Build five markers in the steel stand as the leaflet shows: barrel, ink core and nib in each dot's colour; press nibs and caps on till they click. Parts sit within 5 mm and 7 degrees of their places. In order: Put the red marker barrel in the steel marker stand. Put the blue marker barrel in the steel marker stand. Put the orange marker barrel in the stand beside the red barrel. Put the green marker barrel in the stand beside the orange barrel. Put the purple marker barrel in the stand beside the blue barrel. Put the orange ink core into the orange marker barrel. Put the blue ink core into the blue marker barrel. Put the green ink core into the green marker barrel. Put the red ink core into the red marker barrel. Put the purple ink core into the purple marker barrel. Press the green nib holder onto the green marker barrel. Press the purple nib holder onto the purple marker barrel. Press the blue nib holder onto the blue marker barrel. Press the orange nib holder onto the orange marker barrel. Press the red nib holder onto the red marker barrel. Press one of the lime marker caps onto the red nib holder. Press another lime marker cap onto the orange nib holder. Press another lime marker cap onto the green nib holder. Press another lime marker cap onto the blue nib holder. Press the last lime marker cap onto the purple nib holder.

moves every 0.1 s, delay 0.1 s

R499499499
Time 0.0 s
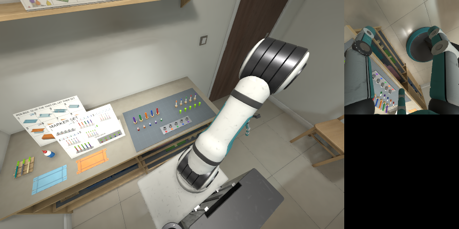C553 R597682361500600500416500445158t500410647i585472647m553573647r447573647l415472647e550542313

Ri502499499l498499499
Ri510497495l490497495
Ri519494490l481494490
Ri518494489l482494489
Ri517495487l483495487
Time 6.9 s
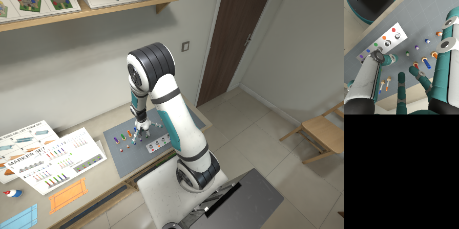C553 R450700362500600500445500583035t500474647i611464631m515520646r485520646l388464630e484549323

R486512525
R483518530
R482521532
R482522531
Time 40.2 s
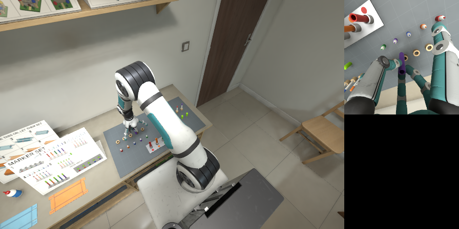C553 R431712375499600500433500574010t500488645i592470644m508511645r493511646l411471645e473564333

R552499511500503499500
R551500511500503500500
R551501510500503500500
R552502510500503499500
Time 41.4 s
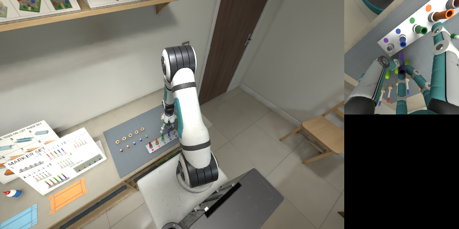C553 R495716385500600500444500583010t500488645i592470644m508511645r493511646l411471645e505560346

R517505493500501500500i499500500m489487490r509485490
R507502495
hold
R500499499i498501501
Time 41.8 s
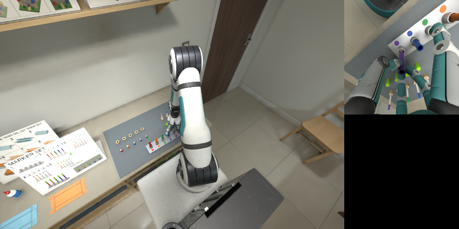C553 R501718383500600500445500584010t500488645i591471644m508511645r492510646l411471645e508560347

hold
hold
hold
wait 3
R501505499
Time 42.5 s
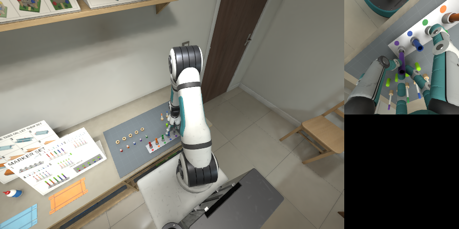C553 R501718383500600500445500584010t500488645i589471645m508511645r492510646l411471645e508560347

R501510499
R501511499
R501510499
R501512499
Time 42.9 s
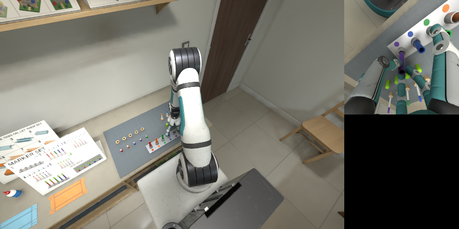C553 R501722383500600500445500584010t500488645i589471645m508511645r492510646l411471645e507564349

R501514499
R501513499
R500511499
R500506499
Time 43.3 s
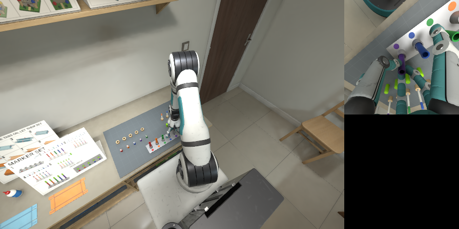C553 R501728383500600500445500584010t500488645i589471645m508511645r492510646l411471645e507568353

hold
hold
R501500499
hold
hold
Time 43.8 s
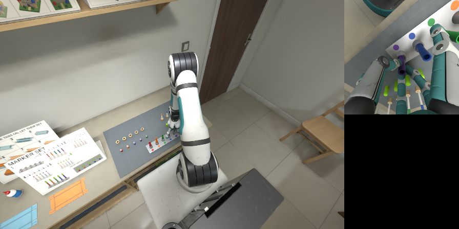C553 R501729383500600500445500584010t500488645i589471645m508511645r492510646l411471645e507569353

Rt500510495m495493496r505492495
R500501499t500501500m500499500r500499500
Rt500499500m500501500r500501500
Rm500501500r499501500
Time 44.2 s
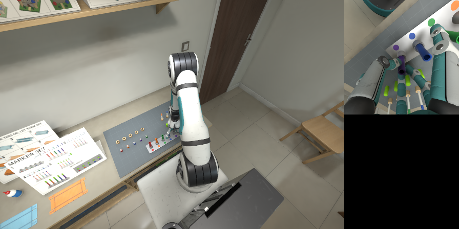C553 R501729383500600500445500584012t500486646i589471645m508511646r492511646l411471645e506569353

Rt500500499
R501498500t500499499m501501499r499501499
R501488500t500495499i502499499m503504499r497504499l498500499
R499478502t500492500i512496493m505507500r495507500l488496493
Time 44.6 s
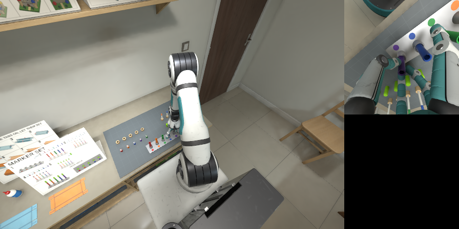C553 R501727383500600500445500584016t500484645i590471645m509513645r490513645l410471645e507568352

R492471511t500493501i517494489m504505501r496506501l485495491
R484471522i517494488l485495490
R478476531i511496491l488496491
R474484535i507498494l491498493
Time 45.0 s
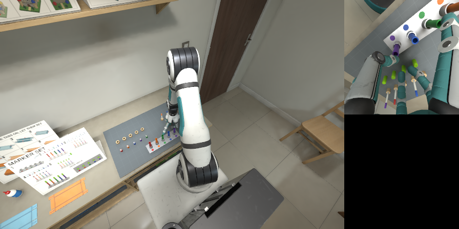C553 R495716392500600500445500584029t500477646i608465633m513518646r487518646l393465634e505562348

R473492536i504499496l495499495
R473497536i503499498
R473502536l498499498
R473506536
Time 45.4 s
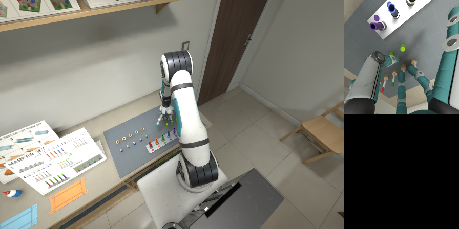C553 R483715407500600499445501584030t500477646i613463629m513518646r486519646l391465632e499568351

R476509531
R481510525l499499498
R487509517
R492508511l499500499
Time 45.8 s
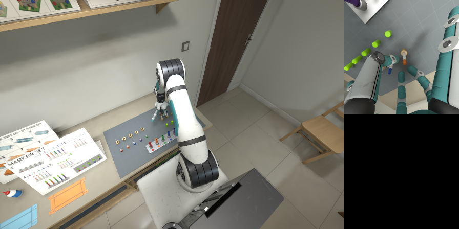C553 R475718418500600499445501584030t500477646i613463629m513518646r486519646l388463630e496577355

Rl498500498
R499500501
Rl496499496
Rl496499496
R501501499t500501500m500499500r501499500l497499497
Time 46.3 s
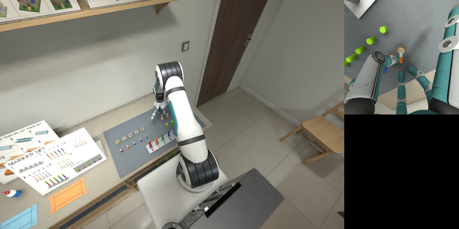C553 R473720420500600500445500584030t500477646i613463629m513518646r486519646l390464632e494580357

R501506499t500505500m498497500r503497500l497499497
R502512499t500508500m496494500r505494500
R501513499t500510500m494492500r506492500
R501510499t500501499m499499499r501498499
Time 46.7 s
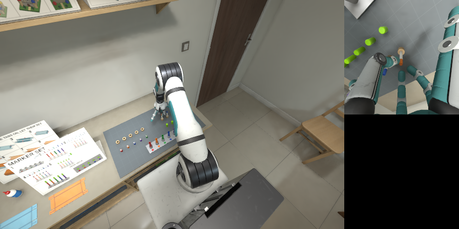C553 R474723420500600499445501584022t500481646i613463629m512516646r489516646l390464632e494582358

R501505499t500505498i498501502m497496498r503496498l500500499
R501501499t500502500i500500499m499498500r501498500l497499497
hold
Rt500502501i502499498m498498501r502498501
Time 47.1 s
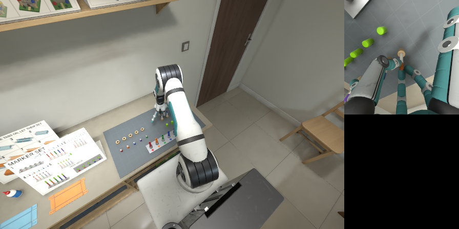C553 R474726420500600500445500584010t500488646i611464631m508511646r492511646l391465633e494584358

Rt500501499i501500500m499499499r501499499l497499497
Rt500505497i497501503m497496497r503496497l500499500
Rt500506497i494502505m497496497r503495497l504501504
Ri492503507r503496498l506502505
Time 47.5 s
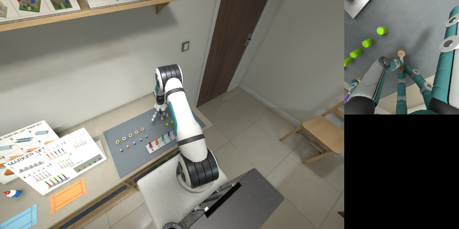C553 R474726420500600500445500584006t500490645i610464631m507509645r493509645l391464632e494584358

Ri494502505l507503506
Ri496501503l506502505
R500497499t500507497m496495497r504495497
R500486499t500514491i501500499m492489492r508489492l501500500
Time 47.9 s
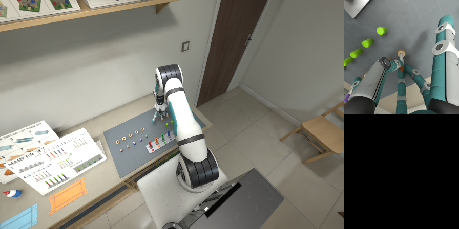C553 R474726420500600500445500584006t500490646i602467639m507509646r494509646l397467638e494584358

R500474498t500521484i501500499m487483486r512483486
R499466488t500521484i498500501l501500501
R498464475t500520485i495501503r512483486l506502504
R496468463i494502503l506502504
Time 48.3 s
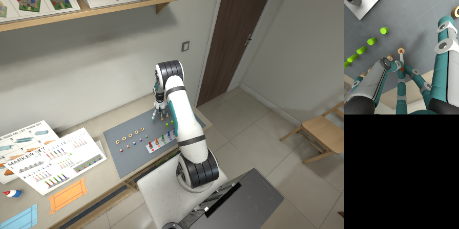C553 R473715416500600500445500584003t500492644i600467639m507509645r494508645l399467639e495572352

R495475455i495502503l503501502
R495481451i495502503l502501501
R494483451i495502503
R494485450
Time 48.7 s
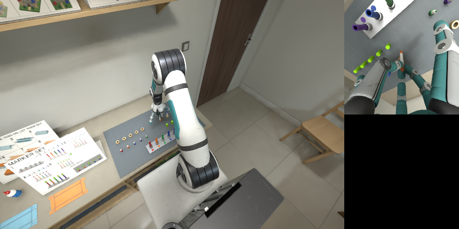C553 R471705398500600500445500584003t500492644i594470643m507509645r494508645l405469643e494558340

R495486450m487483486r513484486l502501501
R495488449
R495490450
R495492455i499500500l502500501
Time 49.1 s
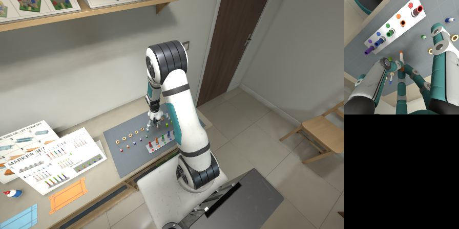C553 R468700379500600500445500584003t500492644i591471645m507509645r494508645l406470643e493550331

R496494462
R498497472
R499499482
R500500491
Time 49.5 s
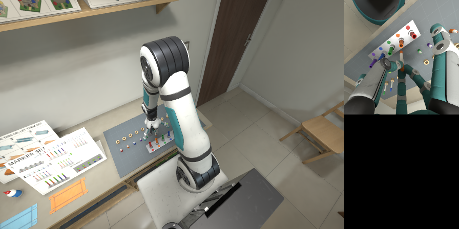C553 R466697363500600500445500584003t500492644i590471645m507509645r494508645l408470644e492545323

hold
hold
hold
hold
hold
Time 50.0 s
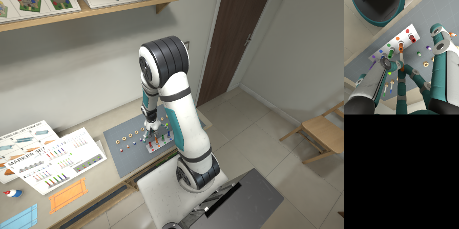C553 R466698360500600500445500584003t500492644i590471645m507509645r494508645l408470644e492544322

R502499500
hold
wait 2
R502510501
R502519502
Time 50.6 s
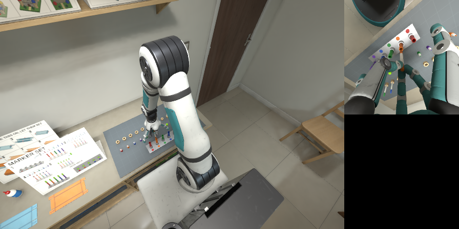C553 R466699361500600500445500584003t500492644i590471645m507509645r494508645l408470644e491545323

R501518501
R501512500
R502511499t500519486i499500500m486483485r514485486
R502514499
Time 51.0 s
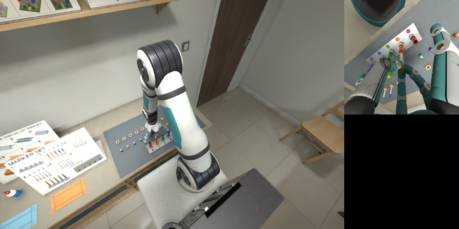C553 R466705361500600500445501584003t500492644i590471645m507509645r494508645l408470644e489549327

R502521498
R502526498
R503527498
R503525497
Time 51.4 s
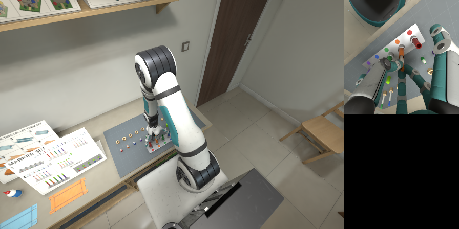C553 R467717360500600499445501584003t500492644i589471645m507509645r495509645l408470644e484557334

R502520498
R501514499
hold
R502501499
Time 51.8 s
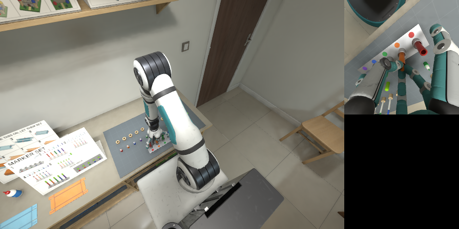C553 R467723360500600500445500584003t500492644i589471645m506509645r495508645l408470644e482562338

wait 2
R501501499t500515490m489487490r510488490
Rt500505497m496496497r504496497
Rt500499500m500501500r500501500
R502502500
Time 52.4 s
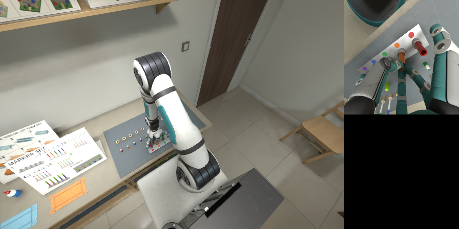C553 R467723360500600500445500584005t500491645i589471645m507509646r494509645l408470644e481562338

Rt500499500m500500499r500500499
R502499500m500501500r500501500
R503492504t500496500i502500499m502502500r498502500l499500499
R504484511t500491500i509497495m505506500r495506500l492498495
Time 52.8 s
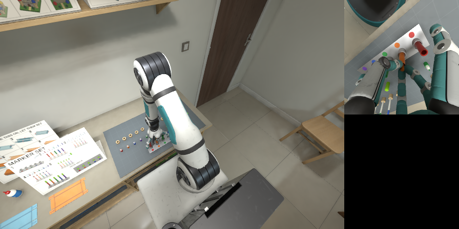C553 R467723360500600500445500584008t500490645i589471645m508511646r493510645l408470644e482561338

R509485527t500488501i513496493m506509501r494508501l487496492
R513491542i517494489m504506501l486495490
R515496550t500496501i514496490l488496491
R515498551t500499501i509497493l492497493
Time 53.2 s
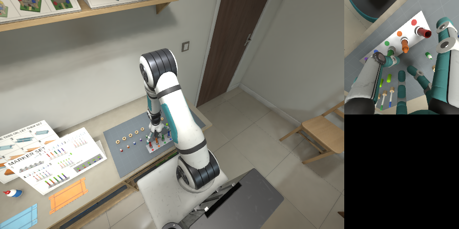C553 R470718371500600500445500584027t500478646i602467638m513518646r488517646l397466637e487560340

R515498550i506498495l495499495
R515499550
R515499550
R515500550l498499498
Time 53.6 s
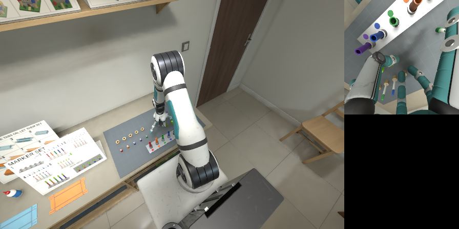C553 R477718396500600499445501584029t500477647i612464630m513518646r487519647l392465633e495568349

R515501550i501500499l498499498
R514502549
R512502544
R511502536
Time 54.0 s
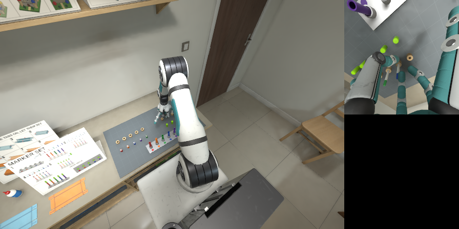C553 R482719415500600499445501584029t500477647i612464629m513518646r487519647l392465634e499575355

R508502526
R506503517
R503502508
hold
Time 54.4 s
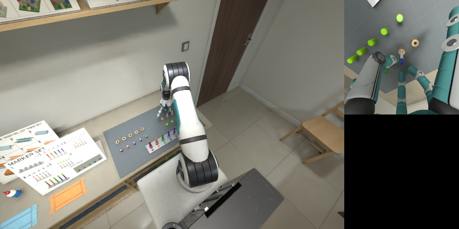C553 R485720427500600499445501584029t500477647i613464629m513518646r487519647l393465634e501583359

hold
hold
hold
R500499499
R499499498
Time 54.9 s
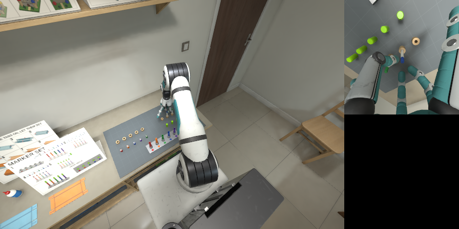C553 R486720428500600500445500584029t500477647i613464629m513518646r487519647l393465634e501583360

hold
hold
hold
R499506499t500504500m498498500r502497500l495498495
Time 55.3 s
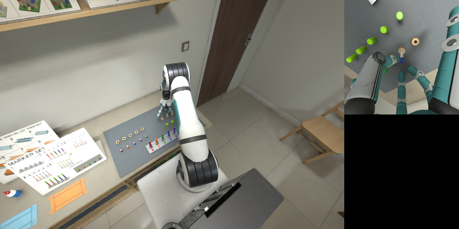C553 R485720427500600500445500584029t500477647i613464629m513518646r487519647l393465634e501583360

R499512499t500507500m496495500r504494500
R499513499t500510500m494493500r505492500
R500509500t500505500m494492500r503495500
R500505499t500505500m497496500r503495500
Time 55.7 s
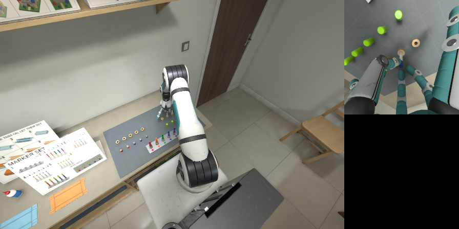C553 R485725427500600499445501584013t500486647i613464629m508512647r491512647l391464633e500587361

Rt500502499m500499499r501499499
Rt500505498i498501502m499497498r503496498l497499497
R501499499t500501500i500499500m499499500r501498500l496499496
Rt500502499i500500501m499499499r501498499
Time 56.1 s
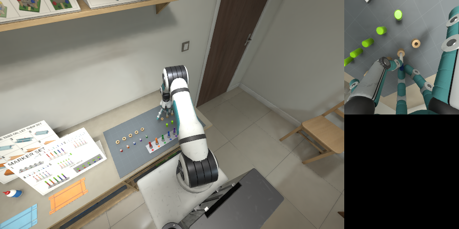C553 R485726427500600500445500584007t500489646i612464630m507509646r493510647l392464633e500587361

Rt500505497i496501504m497497498r503496497l498500499
Rt500506496i494502505m497496497l503501502
Rt500505497i492503507r503496497l505502504
Ri494502505l506502505
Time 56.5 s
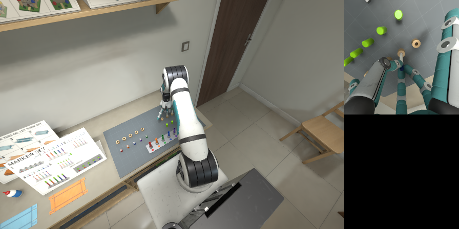C553 R485726427500600500445500584006t500490645i607465634m507509645r493509646l394466635e500587361

Ri494502505l506502505
R500497499t500507496m496495497r504495496l506502504
R500486499t500514491i499500501m492490492r508489492l501500501
R501473497t500521485m488484487r513483487l500500499
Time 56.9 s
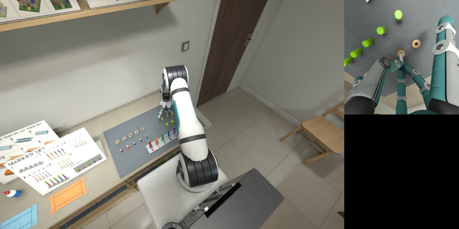C553 R485724427500600500445500584004t500491645i602467639m506508645r493509645l400468640e501585360

R502464486t500521485i499500500r513483487l502501501
R503461473i499501501r513483486l504501502
R503466460i499501501l507502504
R504473453m488486488
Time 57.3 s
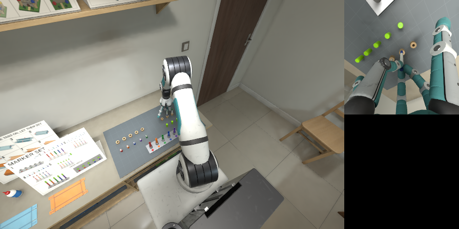C553 R486709417500600500445500584003t500491645i599468641m506507645r494508646l403469641e502569352

R505478449l506502503
R505481448
R505484446l504501502
R505487447
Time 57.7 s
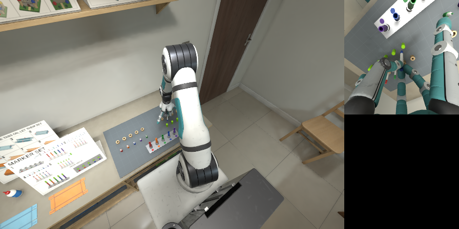C553 R487701395500600500445500584003t500492645i600468640m506507645r494508646l409470644e503554339

R505489452
R504492460
R503496470
R502499480
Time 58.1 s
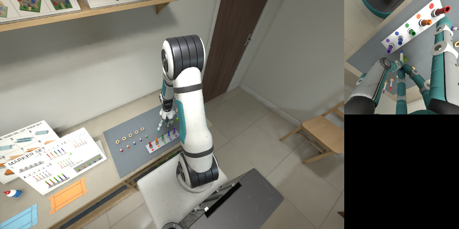C553 R489697378500600500445500584003t500492645i600468640m506507645r494508646l411471645e504546330

R502500490
hold
hold
hold
hold
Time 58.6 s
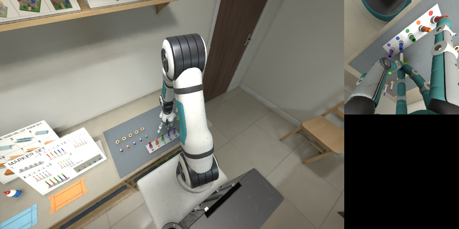C553 R489697376500600500445500584003t500492645i600468640m506507645r494508646l411471645e504545329

hold
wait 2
R503510500
R504518500
R503517500
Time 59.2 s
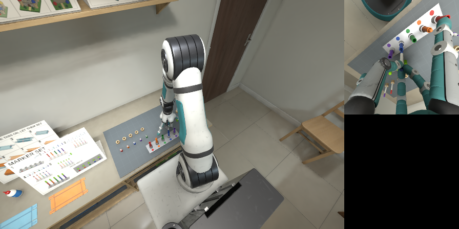C553 R490702376500600499445501584003t500492645i600468640m506507645r494508646l411471645e503548332

R502512500
R501511499m487487488r513483485
R501514499
R500521498
